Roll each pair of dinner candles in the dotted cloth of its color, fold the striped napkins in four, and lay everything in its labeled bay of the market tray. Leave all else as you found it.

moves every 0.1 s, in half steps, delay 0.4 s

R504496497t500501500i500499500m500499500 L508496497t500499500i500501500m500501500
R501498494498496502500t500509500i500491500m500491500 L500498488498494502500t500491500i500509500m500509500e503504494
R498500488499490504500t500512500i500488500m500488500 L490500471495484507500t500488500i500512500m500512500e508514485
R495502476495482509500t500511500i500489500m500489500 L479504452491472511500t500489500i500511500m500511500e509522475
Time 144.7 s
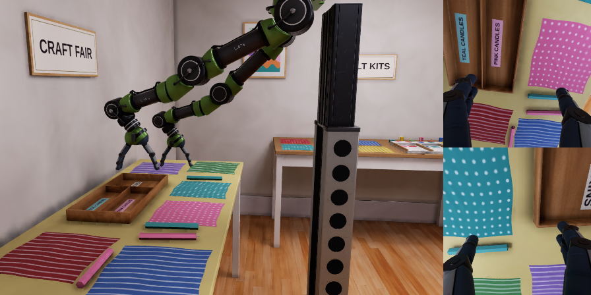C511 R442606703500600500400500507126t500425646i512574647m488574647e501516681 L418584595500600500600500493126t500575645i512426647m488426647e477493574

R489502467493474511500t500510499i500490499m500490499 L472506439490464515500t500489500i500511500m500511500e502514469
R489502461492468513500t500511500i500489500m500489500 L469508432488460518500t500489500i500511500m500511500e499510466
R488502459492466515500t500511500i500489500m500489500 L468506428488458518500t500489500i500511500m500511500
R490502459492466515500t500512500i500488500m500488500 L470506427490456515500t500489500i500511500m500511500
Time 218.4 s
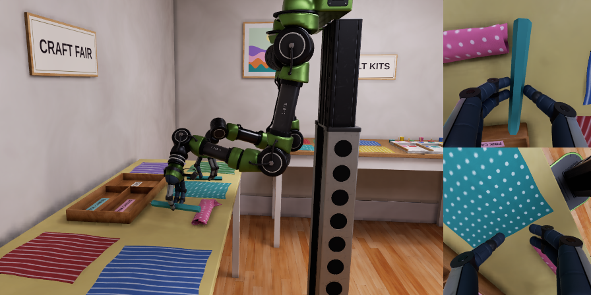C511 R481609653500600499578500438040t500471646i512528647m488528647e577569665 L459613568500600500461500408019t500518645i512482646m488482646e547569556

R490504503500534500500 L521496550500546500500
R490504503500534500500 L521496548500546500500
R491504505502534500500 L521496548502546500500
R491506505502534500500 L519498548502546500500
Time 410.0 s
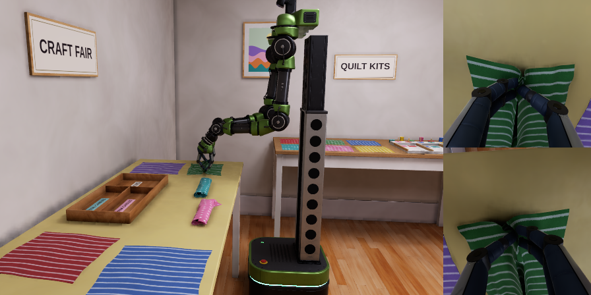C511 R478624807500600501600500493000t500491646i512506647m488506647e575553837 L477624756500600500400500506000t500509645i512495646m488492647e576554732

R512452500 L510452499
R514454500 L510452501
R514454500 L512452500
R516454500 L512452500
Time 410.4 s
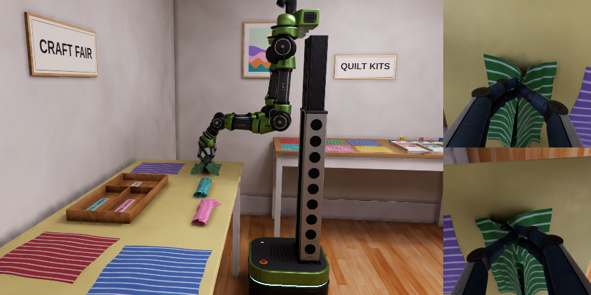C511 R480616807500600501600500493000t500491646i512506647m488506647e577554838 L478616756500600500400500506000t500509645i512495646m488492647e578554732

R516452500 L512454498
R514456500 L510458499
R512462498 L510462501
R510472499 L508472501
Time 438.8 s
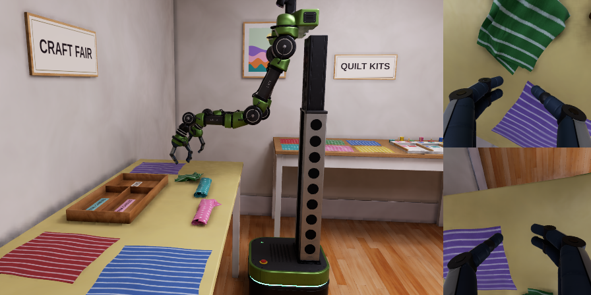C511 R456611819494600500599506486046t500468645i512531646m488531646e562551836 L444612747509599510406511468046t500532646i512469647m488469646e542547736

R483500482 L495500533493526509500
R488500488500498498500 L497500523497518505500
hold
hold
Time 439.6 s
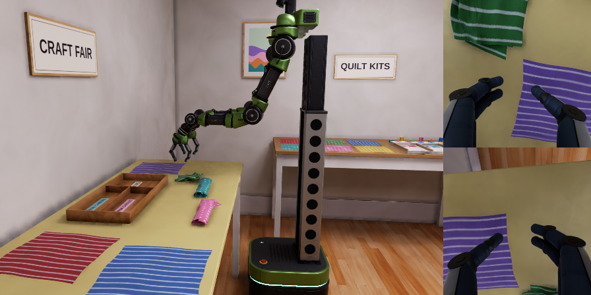C511 R448612812500600500600500490046t500468645i512531646m488531646e549546832 L441612759500600500400500503046t500532646i512469647m488469646e543547740

hold
Re496504499 L502496502e498506500
Le498512500
Re498516500 Le500518500
R502496500e498520500 Le500522500
Re498524500 Le500526500
Re498530500 Le498532500
Re496534501 Le498536500
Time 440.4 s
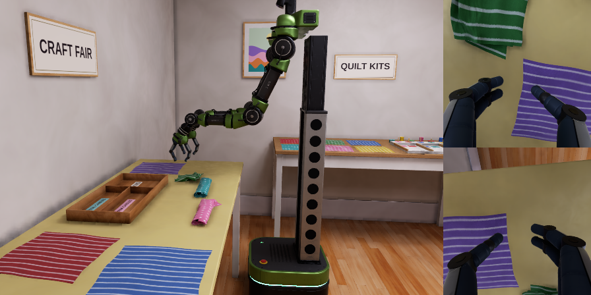C511 R448612812500600500600500490046t500468645i512531646m488531646e550547832 L441612759500600500400500503046t500532646i512469647m488469646e543548740

Re496538501 Le498540500
Re496542499 Le496542501
Re494544499 L502496500e496546501
Re494546499 Le494548501
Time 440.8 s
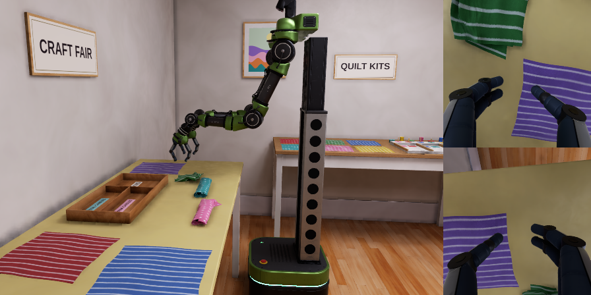C511 R448612812500600500600500490046t500468645i512531646m488531646e550551832 L441612759500600500400500503046t500532646i512469647m488469646e543552740

Re492548499 Le494548501
Re492548497 Le492548501
Re490546497 Le490548501
Re488546498 Le490546503
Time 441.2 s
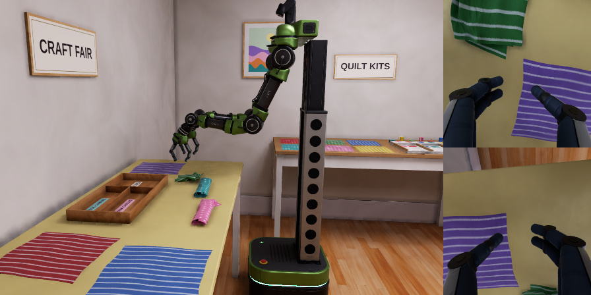C511 R448612812500600500600500490046t500468645i512531646m488531646e550559832 L441612759500600500400500503046t500532646i512469647m488469646e543559740

Re488544498 Le488546504
Re486544498 Le488546504
Re485544496 Le486546504
Re485544496 Le486546504
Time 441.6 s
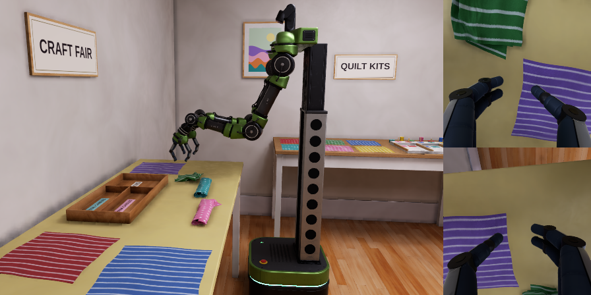C511 R448612812500600500600500490046t500468645i512531646m488531646e549567832 L441612759500600500400500503046t500532646i512469647m488469646e542568740

Re483544496 Le484544504
Re483542496 Le484544504
Re481542497 L502500500e484542504
Re481540497 Le482542505
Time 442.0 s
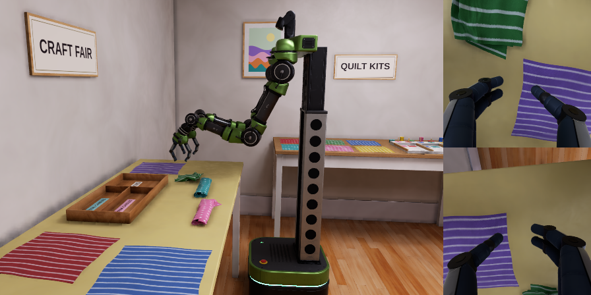C511 R448612812500600500600500490046t500468645i512531646m488531646e548576831 L441612759500600500400500503046t500532646i512469647m488469646e541576740

Re481540497 Le482542505
Re481536497 Le482536505
R502500502e483530496 Le484530504
Re486522498 Le488522504
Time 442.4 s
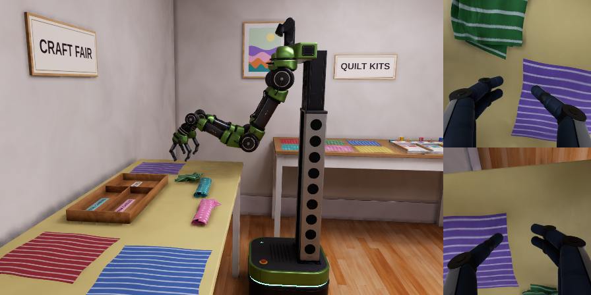C511 R448612812500600500600500490046t500468645i512531646m488531646e546583831 L441612759500600500400500503046t500532646i512469647m488469646e539584741

Re490516497 Le490518503
R502500500 L502500502
Re492508499 Le494508501
hold
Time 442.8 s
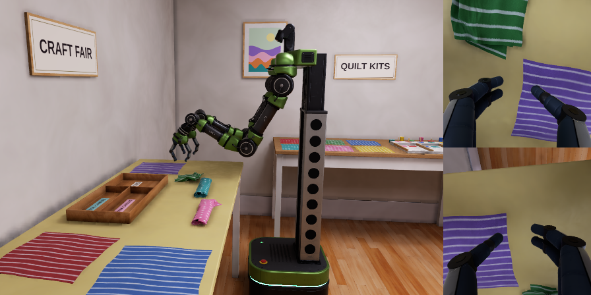C511 R448612812500600500600500490046t500468645i512531646m488531646e543590830 L441612759500600500400500503046t500532646i512469647m488469646e536591741

hold
hold
hold
R492502501 L492502501
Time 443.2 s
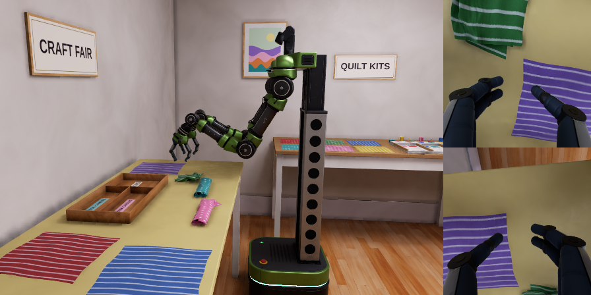C511 R448612812500600500600500490046t500468645i512531646m488531646e542593830 L441612759500600500400500503046t500532646i512469647m488469646e535593742

R478506503 L480506501
R460510504 L462510503
R446514504 L450514503
R440514503 L444514504500500502500
R438514503 L442514504
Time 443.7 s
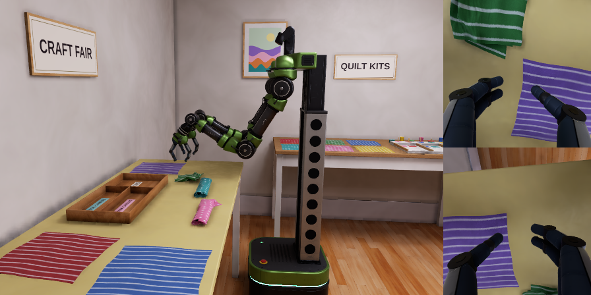C511 R447613812500600500600500490046t500468645i512531646m488531646e541592830 L440612759500600500400500503046t500532646i512469647m488469646e533593742

R438514503 L444514506
R438514503 L442514506
R438514505 L444514506
R438514505 L442514504
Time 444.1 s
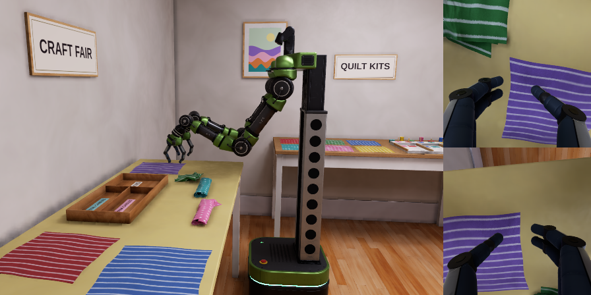C511 R438615813500600500600500490046t500468645i512531646m488531646e536589829 L431615760500600500400500503046t500532646i512469647m488469646e529590742

R438514505 L442514504
R438514503 L442514504
R436514503 L444514506
R436514505 L444514506
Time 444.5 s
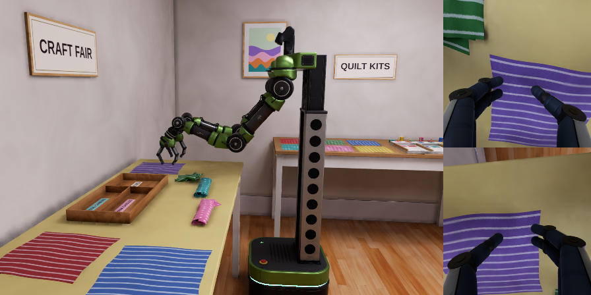C511 R427618813500600500600500490046t500468645i512531646m488531646e528583829 L421618761500600500400500503046t500532646i512469647m488469646e522585744

R438518505 L444518506
R444522504 L448524505
R458530504 L462530503
R474534502 L478534501
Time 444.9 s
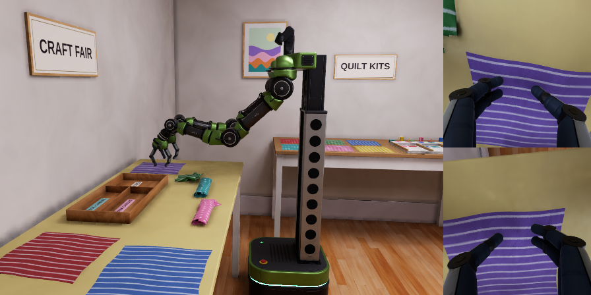C511 R415621814500600500600500490046t500468645i512531646m488531646e519575828 L411621762500600500400500503046t500532646i512469647m488469646e514578745

R490532501 L490530501
R498522500 L498522500
hold
hold
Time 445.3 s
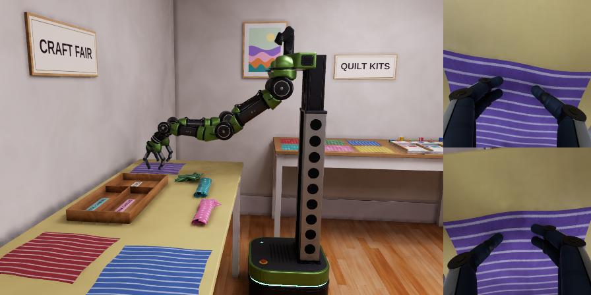C511 R405625814500600500600500490046t500468645i512531646m488531646e509562827 L402625762500600500400500503046t500532646i512469647m488469646e505568746

hold
hold
R506504501t500505500i500496500m500496500 Lt500495500i500505500m500504500
hold
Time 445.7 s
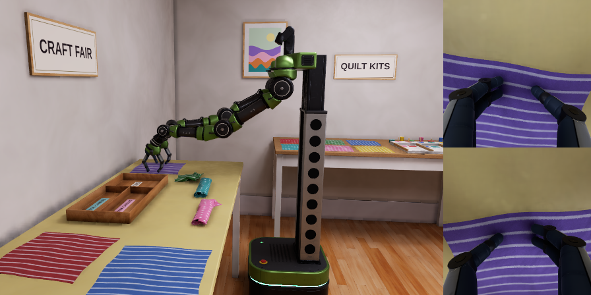C511 R404629814500600500600500490045t500468645i512531646m488531646e506556827 L401629763500600500400500503046t500532646i512470646m488469646e504566746

Lt500495500m500504500
Rt500505500i500496500m500496500 Lt500495500i500504500m500504500
R506504501500500498500t500505500i500496500m500496500 Lt500495500i500504500m500504500
Ri500496500m500496500 Lt500495500i500504500m500504500
Rt500504500i500496500m500496500 Lt500495500i500504501m500504501
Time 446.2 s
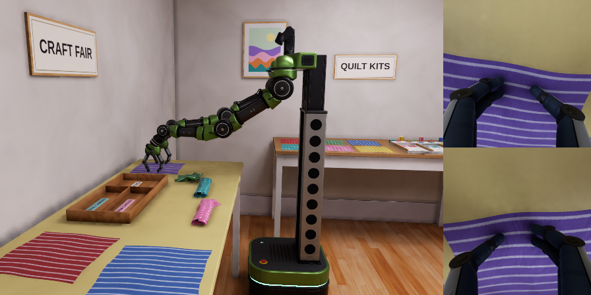C511 R404629814500600500600500490041t500471645i512529646m488529646e506556827 L401629763500600500400500503040t500529646i512472646m488471646e504566746

Rt500504500i500496500m500496500 Lt500495500i500504501m500504501
Rt500504500i500496500m500496500 Lt500495500i500504500m500504500
Rt500504500i500496500m500496500 Lt500495500i500505500m500505500
Rt500504500i500496500m500496500 Lt500495500i500505500m500506500
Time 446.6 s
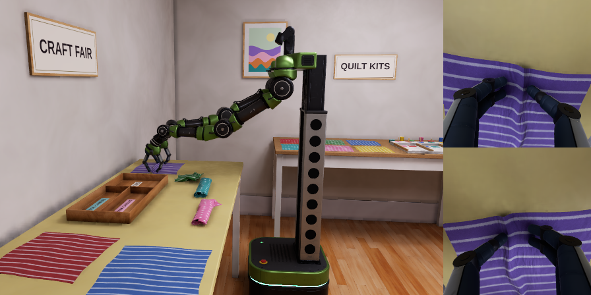C511 R404629814500600500600500490032t500476645i512525646m488525646e505555827 L401629763500600500400500503031t500524646i512476646m488476646e504566746

Rt500504501i500496501m500496501 Lt500495500i500505500
Rt500504501i500496501m500496501 Lt500495500i500505500m500505500
Rt500504500i500496500m500496500 Lt500495500i500505500m500505500
Rt500505500i500495500m500495500 Lt500495500i500505500m500505500
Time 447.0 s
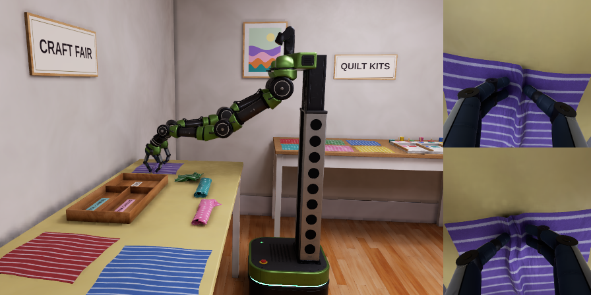C511 R404629814500600500600500490024t500480645i512521646m488521646e505555827 L401629763500600500400500503022t500518646i512480647m488480647e504566746

Rt500505500i500495500m500495500 Lt500494500i500505500m500505500
Rt500504500i500495500m500495500 Lt500494500i500505500m500505500
Rt500505500i500495500m500495500 Lt500494500i500505500m500505500
Rt500505500i500495500m500495500 Lt500493500i500505500m500506500
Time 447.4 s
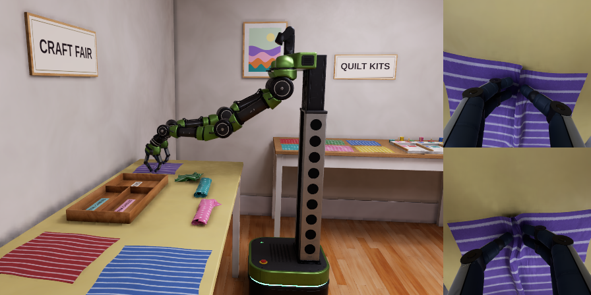C511 R404629814500600500600500490015t500485646i512517647m488517647e505555827 L401629763500600500400500503011t500513646i512485647m488485647e504566746

Ri500495500m500495500 Lt500493499i500506500m500506500
Rt500504500i500495500m500495500 Lt500497498i500506499m500507499
Rt500505500i500495500m500494500 Lt500497498i500508499m500504499
Rt500501500i500494500m500496500 Lt500494497i500504498m500505498
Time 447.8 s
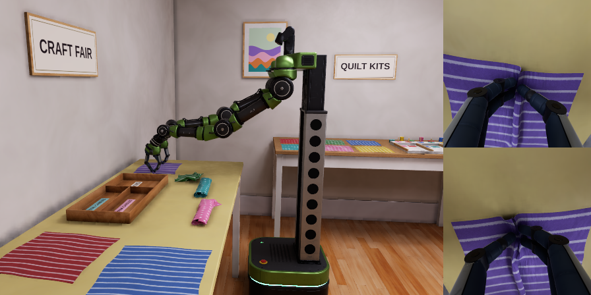C511 R404629814500600500600500490005t500490645i512511647m488512647e505555827 L400629763499600500400499503001t500508646i512491647m488490647e504566746

Ri500493499m500499499 Lt500488496i500506497m500508497
Rt500504498i500496498m500496498 Lt500484493i500510495m500511495
Rt500509496i500494497m500492497 Lt500481491i500513494m500513494
Rt500514494i500491495m500488495 L504506499i500513494
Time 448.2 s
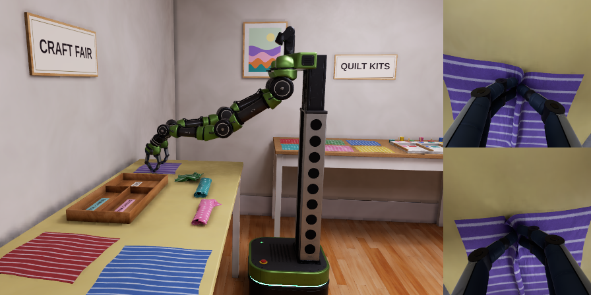C511 R404628814500600500600500490000t500492646i512508647m488509648e505555827 L401628763499600500400499503000t500509647i512493648m488492648e504566746

Rt500516492i500488494m500486494
Rt500516493
hold
hold
hold
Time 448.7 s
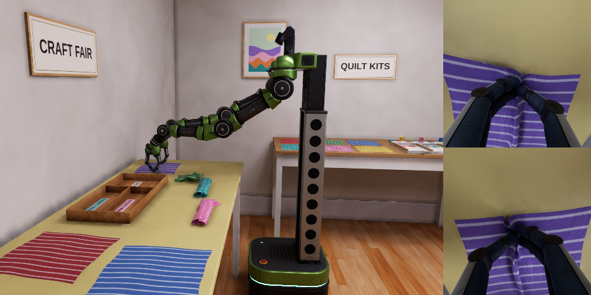C511 R404628814500600500600500490000t500492646i512507647m488509647e505555827 L401629763499600500400499503000t500505646i512494647m488493647e504566746

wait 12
R508504501 L504502499
R508496501e500488500 L504494499e496486501
R508482501e498474500 L504480499e496472501
R506464501e498456500 L504464499e496456501
R506446501e498450500 L504446499e496448501
R506434501e500450500 L506434499e496446501
R508438501e500450500 L504436499e496444501
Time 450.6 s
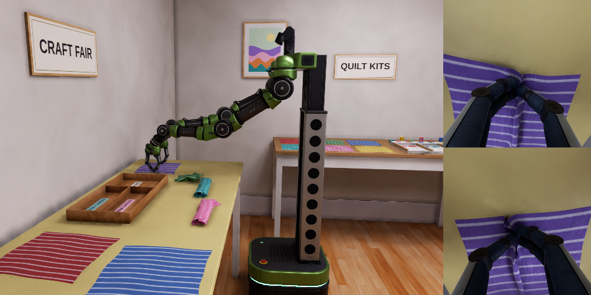C511 R404628814500600500600500490000t500493646i512507647m488509647e506555827 L401628763500600500400500503000t500505646i512494647m488493647e504565746

R506442501e498446500 L504444499e494442501
R504450501e494440501 L502452500e494440501
R504450501e494440501 L502450500e494442501
R504450501e494440501 L504450499e494442501
